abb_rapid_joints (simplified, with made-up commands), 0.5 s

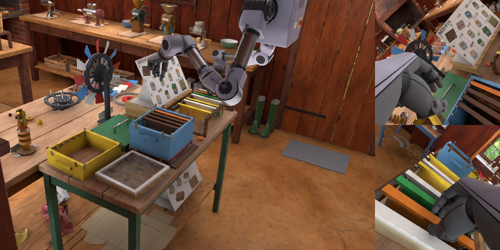R joints 8 19 73 62 -88 -100, 392 -290 136, 0 11 -99, 0 99 11, 20, tips 15 30 125, 22 65 125, 5 64 125, -11 40 66, -27 38 59. L joints -6 36 132 43 -75 -2, 432 299 407, 8 -5 -100, -87 48 -10, 23, tips 15 -28 124, 22 -66 125, 5 -66 125, -11 -40 66, -27 -38 59. Torso joints 788. Base. Camera -371 1638 962, 38 -80 -46, -88 -46 8
T_ROB_R: MoveAbsJ [8.4,18.6,72.7,61.7,-88.2,-99.6], v10, fine, tool0;
T_ROB_R: g_MoveTo 19.8;
T_ROB_R: Set_thumb [15.2,29.6,124.7];
T_ROB_R: Set_index [22.1,64.9,125.4];
T_ROB_R: Set_middle [5.0,64.0,125.0];
T_ROB_R: Set_ring [-11.3,40.0,66.0];
T_ROB_R: Set_little [-27.0,37.6,59.4];
T_ROB_L: MoveAbsJ [-6.4,36.3,132.4,43.1,-74.9,-2.0], v10, fine, tool0;
T_ROB_L: g_MoveTo 22.7;
T_ROB_L: Set_thumb [14.5,-28.1,124.2];
T_ROB_L: Set_index [22.2,-66.0,124.9];
T_ROB_L: Set_middle [5.0,-65.7,124.9];
T_ROB_L: Set_ring [-11.3,-39.8,65.8];
T_ROB_L: Set_little [-27.1,-37.9,59.0];
Set_torso [787.7];
Set_base [0.0,0.0,0.0];

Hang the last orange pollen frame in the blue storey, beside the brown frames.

T_ROB_R: MoveAbsJ [8.5,18.3,72.1,61.2,-87.7,-100.0], v10, fine, tool0;
T_ROB_R: g_MoveTo 0.2;
T_ROB_R: Set_thumb [17.6,56.5,115.6];
T_ROB_R: Set_index [20.7,50.6,122.0];
T_ROB_R: Set_middle [5.0,51.8,121.0];
T_ROB_R: Set_ring [-11.3,40.0,63.5];
T_ROB_R: Set_little [-27.0,37.6,57.5];
T_ROB_L: MoveAbsJ [-6.4,36.5,132.5,43.3,-74.8,-1.9], v10, fine, tool0;
T_ROB_L: g_MoveTo 23.1;
T_ROB_L: Set_thumb [14.5,-28.2,124.2];
T_ROB_L: Set_index [21.9,-66.0,124.8];
T_ROB_L: Set_ring [-11.6,-40.5,65.2];
T_ROB_L: Set_little [-27.2,-38.1,58.8];
